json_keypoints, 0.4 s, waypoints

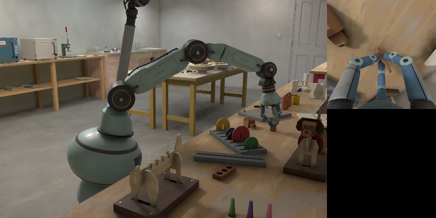R 657 113 40, 19 -9 -98, 87 -45 21, 9, tips 0 -12 146, 12 7 147, -11 6 147. Base. Camera 254 -1340 452, -8 97 -23, 100 8 0
{"arm": {"points": [633.9, 123.7, 157.7, 643.8, 119.5, 37.3, 669.4, 106.2, 43.5], "thumb": [0.0, -11.9, 146.3], "index": [12.1, 7.0, 146.6], "middle": [-10.6, 6.2, 146.8]}, "base": [0.0, 0.0, 0.000]}

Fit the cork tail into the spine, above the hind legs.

{"arm": {"points": [633.1, 121.9, 163.1, 647.1, 115.6, 43.7, 664.4, 106.5, 47.9], "thumb": [0.0, -4.7, 142.4], "index": [1.5, 1.4, 140.8], "middle": [-0.2, 0.2, 140.1]}, "base": [0.0, 0.2, 0.000]}
